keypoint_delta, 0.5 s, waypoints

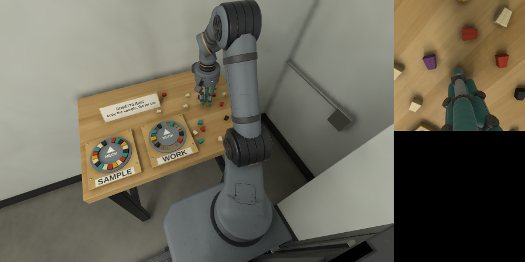R 41 660 611, 0 100 0, 95 0 33, 17. Base. Head -22 56. Camera 682, 0 83 56, 100 0 0

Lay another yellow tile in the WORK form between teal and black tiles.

R498486499507500502497500498 B500500500 E500499
